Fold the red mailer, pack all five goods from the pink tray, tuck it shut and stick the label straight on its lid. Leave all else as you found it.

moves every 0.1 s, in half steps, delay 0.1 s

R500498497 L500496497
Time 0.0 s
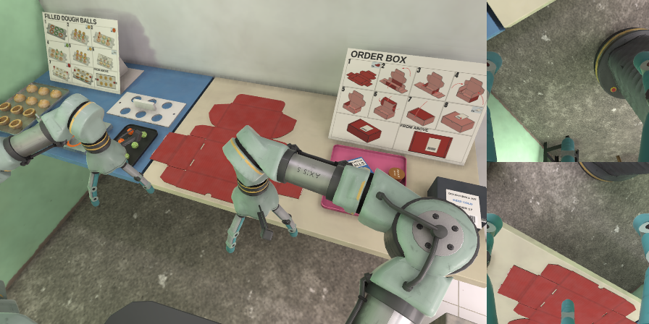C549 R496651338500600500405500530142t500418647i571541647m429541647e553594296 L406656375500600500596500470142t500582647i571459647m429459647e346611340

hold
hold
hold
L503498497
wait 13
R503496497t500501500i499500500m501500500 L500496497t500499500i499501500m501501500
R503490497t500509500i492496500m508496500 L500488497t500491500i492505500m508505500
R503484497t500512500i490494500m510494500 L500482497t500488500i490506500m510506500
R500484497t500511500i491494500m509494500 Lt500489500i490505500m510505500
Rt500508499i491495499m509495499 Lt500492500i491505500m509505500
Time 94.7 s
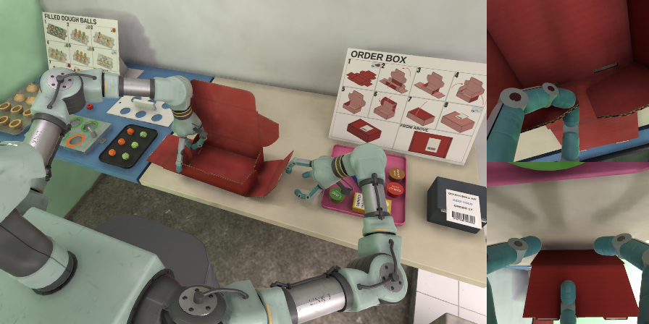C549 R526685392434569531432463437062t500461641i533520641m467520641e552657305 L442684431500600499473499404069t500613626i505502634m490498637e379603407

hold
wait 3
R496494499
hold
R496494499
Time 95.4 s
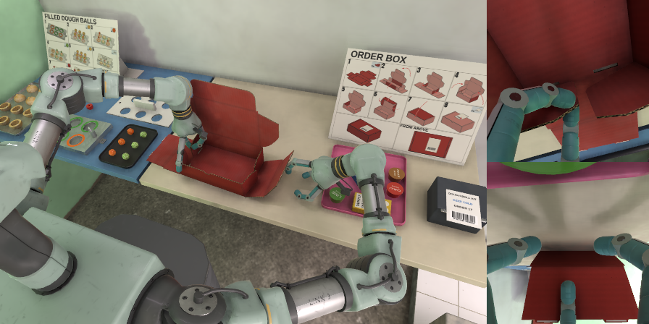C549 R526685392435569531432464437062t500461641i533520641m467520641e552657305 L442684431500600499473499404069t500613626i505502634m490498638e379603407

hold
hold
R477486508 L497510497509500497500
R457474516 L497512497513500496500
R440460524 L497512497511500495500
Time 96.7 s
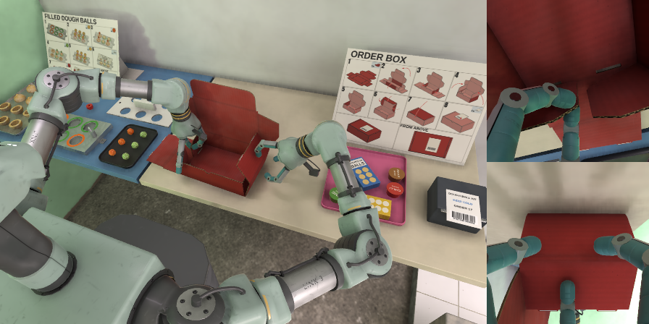C549 R501675403437572530430465437061t500460641i533520641m467519640e547654320 L442684431502600504473504404073t500618622i505503633m490499637e377602407

R451514522492500483500
R469512514493500484500m498502501 Lt500499501
Rm497502501 L496510499t500498502
hold
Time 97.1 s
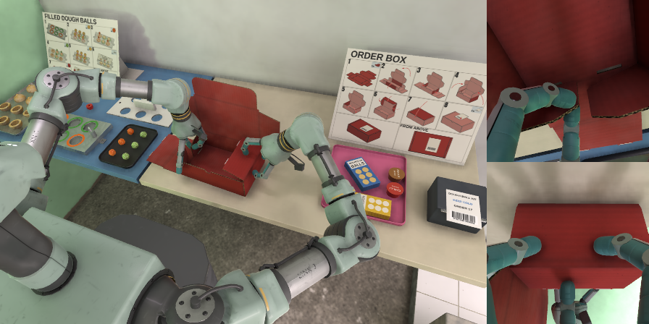C549 R494677407443578527428469439062t500461641i534519641m467519640e544652326 L442684431502600505473505404072t500617623i505503633m490499637e377602407

R494502500 Lt500497502
Lt500497503
R494502500499500499500t500503498i496498495m504498496
R493504501496500490500t500506493i495498494m505497494
R490506501492500480500i495498494m506497494
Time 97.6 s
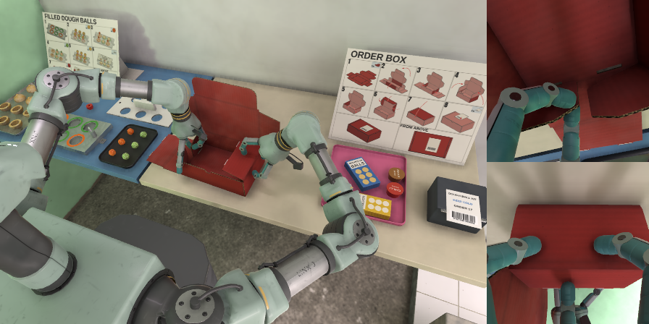C549 R494677407444579527427469439062t500461640i533518639m466520639e544652327 L442684431502600505473505404071t500615624i505503633m490499637e377602407

R490506501488500473500i495498495m507496495
R491506503486500471500i494498497m507496497
R491508503486500471500i494498498m507496498
R493508501486500471500t500503498i494498499m507496499
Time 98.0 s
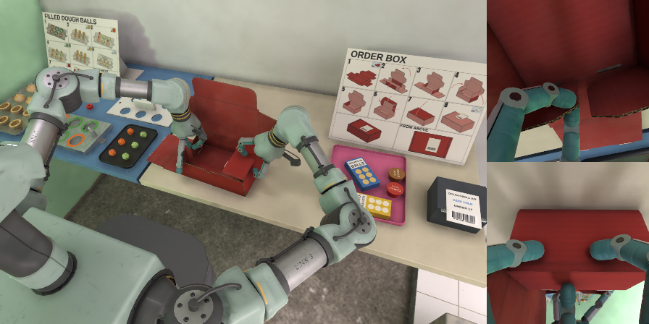C549 R493679407459589520422477441053t500464635i529515633m470518633e542646332 L442684431502600504473505404071t500615624i505503633m490499637e377602407

R493510501486500471500t500505498
R493510501488500473500t500506498m501499499
R493510501486500474500i494499500
R493510501488498476500t500505499i494499500
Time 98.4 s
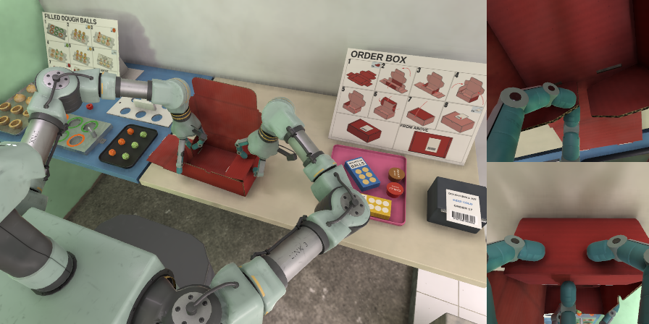C549 R494680407472595514420485443048t500467633i527514633m472517633e539640338 L442684431502600504473505404071t500615624i505503633m490499637e377602407

R493510501488498476500i494499500m500499501
R492512500488498476500i494498499
R492512500486500474500i494498499
R493516501486500471500t500499500i494499499m500500501
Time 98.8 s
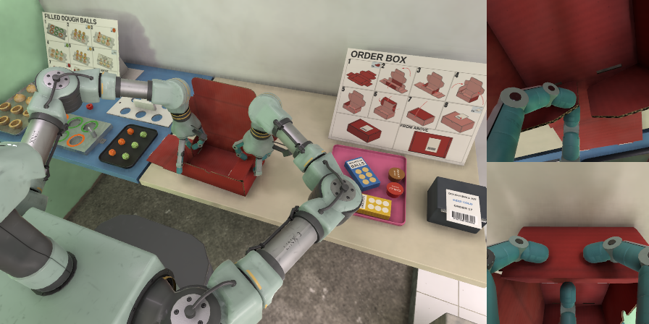C549 R494682407488599506418493443042t500470633i523511633m472516632e535635343 L442684431502600504473505404071t500615624i505503633m490499637e377602407

R494516500488500476500t500498501i494499500
R497516500490498481500i494500500
R499516499i493500500
R500516497t500499500
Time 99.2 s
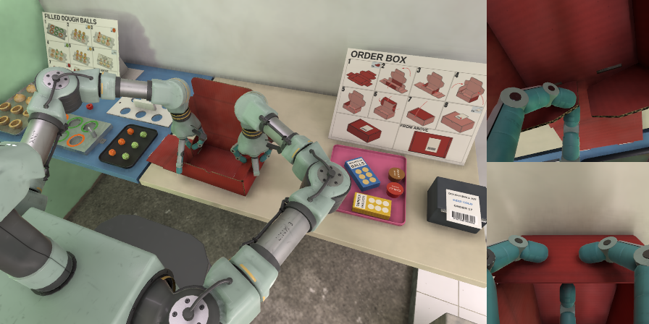C549 R494684407499600501418500443042t500469633i521508633m471516632e531633347 L442684431503600504473505404071t500615624i505503633m490499637e377602407

R501516499499500499500i495501500
R501516499t500506497i489498494m510495496
R503518497t500514494i481493487m519489490
R501518496t500518490i476490480m525486483
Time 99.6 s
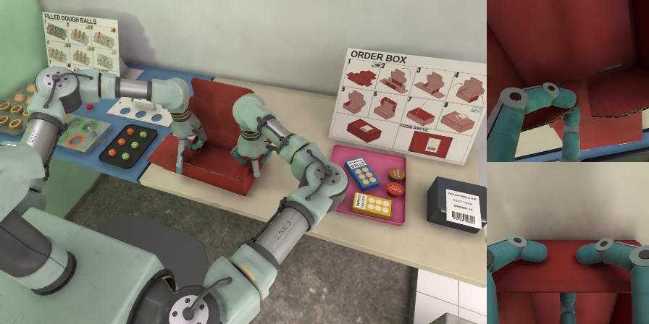C549 R494686407500600500418500443036t500471632i518506632m474515632e531634347 L442684431503600504473505404071t500615624i505503633m490499637e377602407

R501514496t500512494i480493485m518490488
R501512499t500511495i480495488m521488487
R501510499t500510497i483499493m522488487
R500512497t500510497m523487486
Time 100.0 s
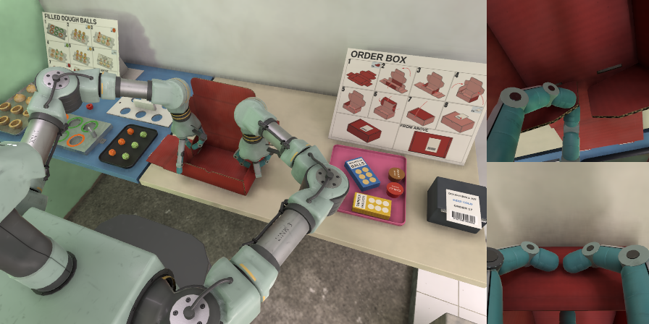C549 R495688406500600501418500443017t500482627i508497625m480511629e531636346 L442684431502600505473505404071t500615624i505503633m490499637e377602407

R500512497t500509497i484501494m522487485
R500514497m521487484
R501516496
Ri485501492m521486483
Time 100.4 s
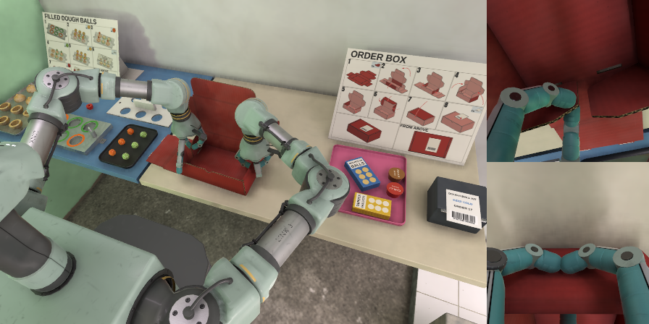C549 R495689406500600501417501444012t500485627i506497627m482511630e532636346 L442684431503600505474505404071t500615624i505503633m490499637e377602407

Rm520486483
R501514496
Ri484502491
hold
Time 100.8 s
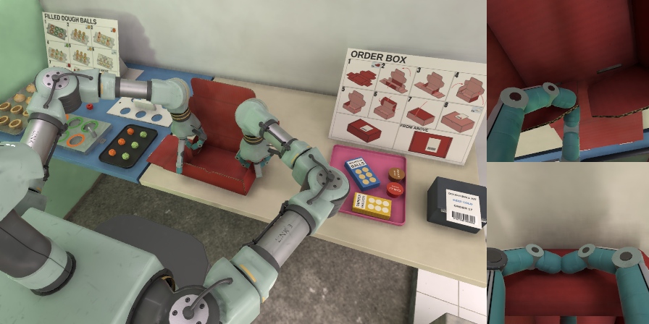C549 R495689406500600501418501443012t500485627i506497627m483510630e532636346 L442684431503600505474505404071t500615624i505503633m490499637e377602407

hold
Rt500506498i484503492
hold
Rm520485482
hold
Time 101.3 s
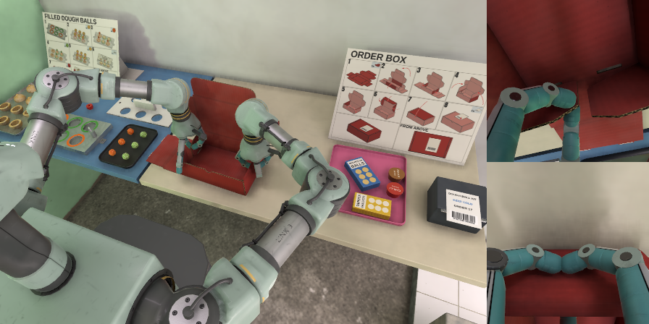C549 R495689406500600501418501443011t500486627i506497627m483510630e532636346 L442684431503600505474505404071t500615624i505503633m490499637e377602407

hold
R501518496 L495504491t500501499i493500496m508502496
R500522497i484504492m520485481 L492496486t500500499i499500500m501500500
R500526497 L488478479t500499500i501500500m499500500
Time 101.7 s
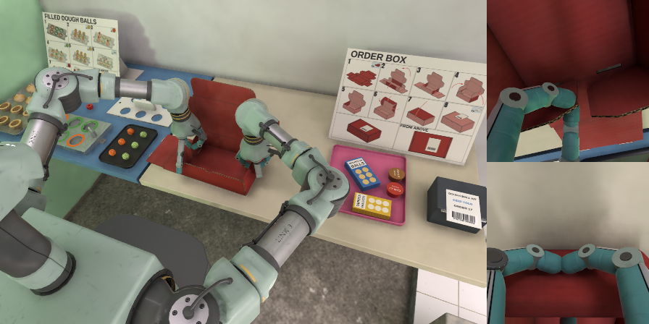C549 R495690406500600501418500443010t500486628i506497627m485509628e532637346 L441684431502600504474505404071t500615624i505503634m491499637e377602407

R500524497t500506496i483505492m517487486 L488454473t500500501i502499500m497499500
R499524496m515488488 L496424467501502496500t500502499i503498499m496498499
R499524496t500506496i483504491 L511410459502508493500t500493506i509493499m492494497
Ri484497488m514492493 L547428436499524484500t500481515i518486500m485488497
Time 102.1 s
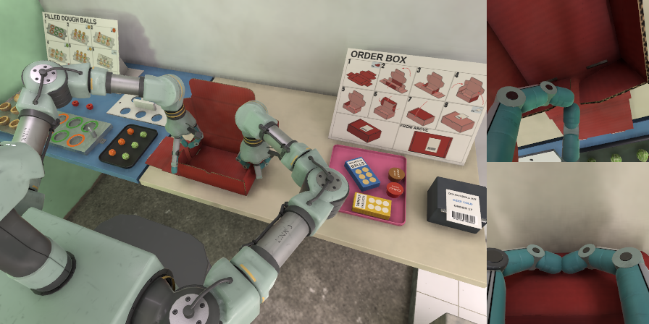C549 R495691406500600502418501443008t500486627i506497627m486507625e532638346 L441672424505600505471507405076t500611628i511499633m485495636e373594405

R500524497 L581458411498538474500t500476517i523483504m481485502
L605484393495550466500t500479514i525482514m479485511
L614494391495552463500t500486508i521485512m481488510
Rt500511496i481496487m518490491 L608502399496546467500t500491504i519487508m482489507
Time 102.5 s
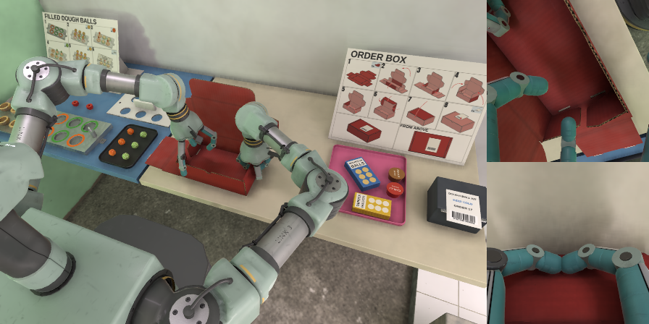C549 R495692406500600501418501443008t500486627i506497627m487508626e531638346 L459669406525597499447513416101t500586645i539478645m461478645e375595405

L596514413496536473500t500495502m489493503
L576530438498522483500
Ri481495485m518490489 L556538460t500497500e549532502
Rt500510494 L531530481t500495500e534522501
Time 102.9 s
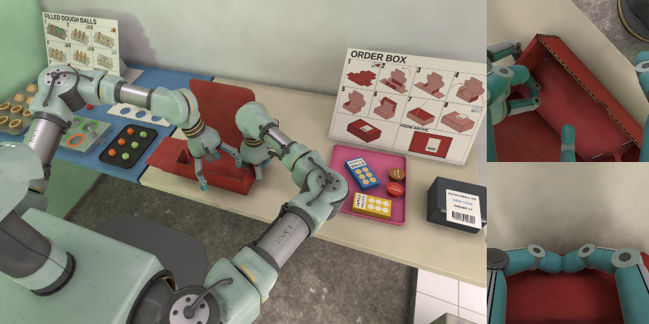C549 R495691406500600502418501443007t500487628i506497628m487508628e531638346 L472673396533594494438517423112t500582646i548473647m452473647e384602406

Lt500494500e514510500
Lt500493500
Lt500493500
Lt500493500
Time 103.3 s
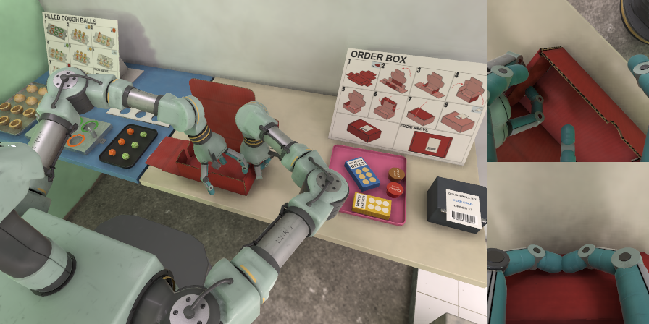C549 R495691406500600502418501443007t500487628i506497628m487508628e531638346 L474675395533594494438517423106t500574646i548473647m452473647e386602406

L500498500t500493500
Lt500493500
Lt500493500
Lt500493500
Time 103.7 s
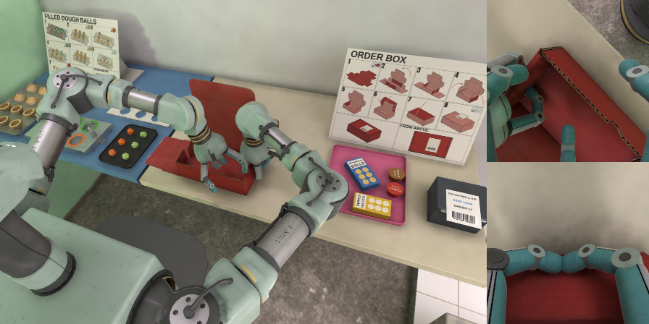C549 R495691406500600502418501443007t500487628i506497628m487508628e531638346 L474675395533594494438517423100t500565646i548473647m452473647e386602406

Lt500493500
Lt500493500
L500502500t500495500
L503510500500494500500t500497500
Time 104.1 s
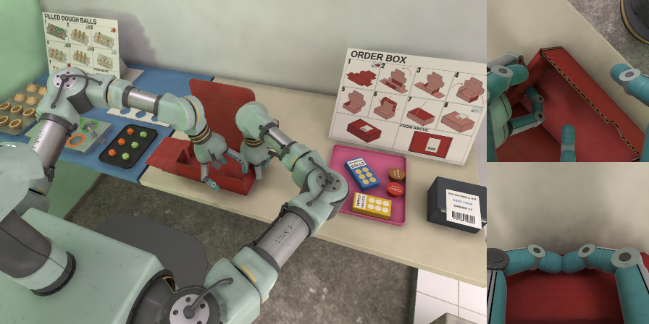C549 R495691407500600502418501443007t500487628i506497628m487508628e531638346 L474675395534594494438517423095t500556646i548473647m452473647e386602406

L503516500500492500500
L503520500
L497520500
L496520501
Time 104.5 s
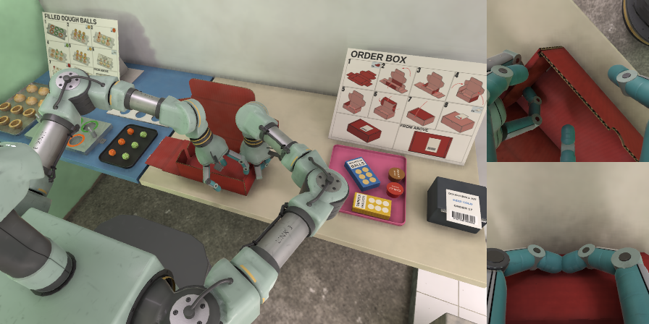C549 R495691407500600502418501443007t500487628i506497628m487508628e531638346 L474678395534594495441517421095t500555646i548472646m452473647e387604406

L493522501
L493526501i498501501
L493530501i496502501
L491532503i494503502
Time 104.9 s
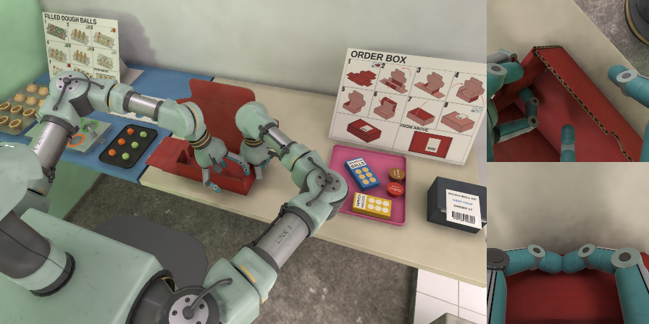C549 R495691406500600502418501443007t500487628i506497628m487508628e531638346 L474679395536593495441519421099t500555646i554470645m452473647e385606407

L491534503i491504502
L490534504i487506503
L489530503i481508503
L489528503i477510504
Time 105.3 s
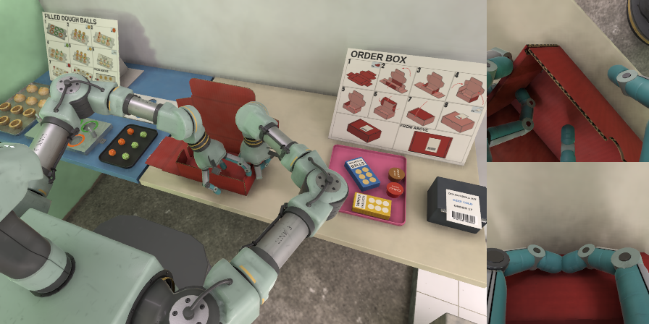C549 R495691406500600502418501443007t500487628i506497628m487508628e531638346 L473682396537593495441519421106t500555646i564465644m452473647e384608408

Li471512504
Li467514503
Rm518489487 Li466515502
L493502504501498504500i472511499
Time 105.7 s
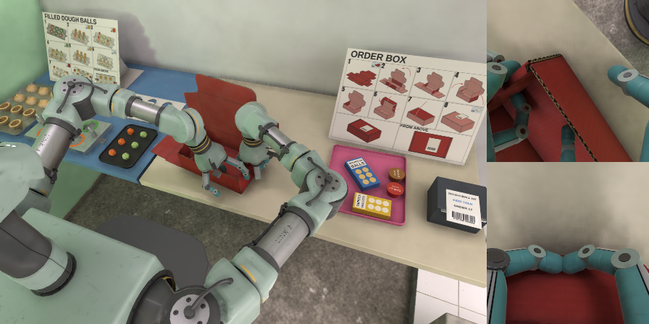C549 R495692407499600501417500444008t500487628i505498628m485508630e531638346 L473684396535593495441518421098t500555646i553471647m452473647e385609408

Li473511498
L490504504i473511498
Li473511497
Li473511497
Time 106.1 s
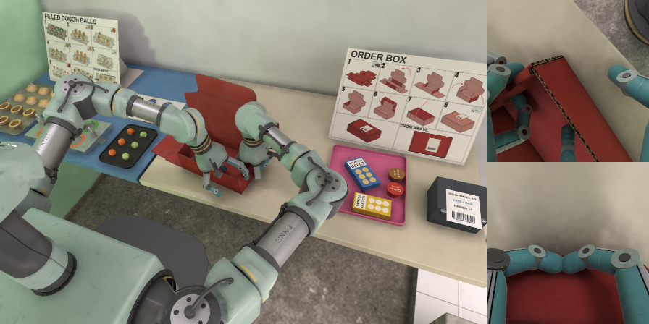C549 R495692407499600501417500444008t500487628i505498628m485508630e531638346 L473684395535594495441518421096t500555646i551471647m452473647e386608408

R506514494t500509495i484494486m519490487 Li473511497
R506510494499500499500t500503499i494500494m513494493
R503504497t500494503i508508502m502501500 L493504504i480508497
R501500499500500500500t500490504i516512504m497504503 Li481508497
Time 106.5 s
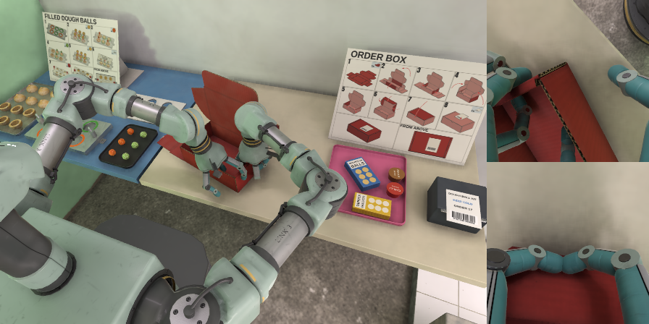C549 R494692407499600501417500444011t500486629i507501628m483508630e531638346 L473685396534594495441518421087t500555646i538477646m452473647e386608408

R500496500t500489505i515512505m496505503 Li483507497
Rt500491504i510508503m497504502 Li494503499
R500494497t500494502m499503501 Li500499500
Rt500499500 Li504498501
